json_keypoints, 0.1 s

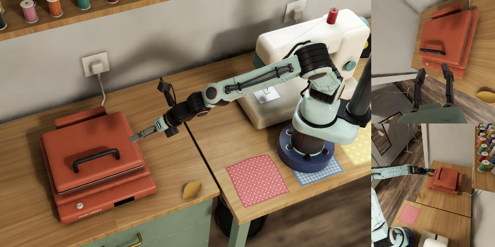R 300 -406 235, 21 -70 -69, -85 22 -48, 38. Camera 913 -33 1143, -59 -24 -77, -38 92 0
{"arm": {"points": [274.7, -322.0, 317.2, 324.2, -412.0, 248.6, 275.2, -399.1, 220.7]}}

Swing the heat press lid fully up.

{"arm": {"points": [263.8, -334.1, 282.6, 321.3, -428.8, 228.3, 270.4, -426.5, 201.0]}}
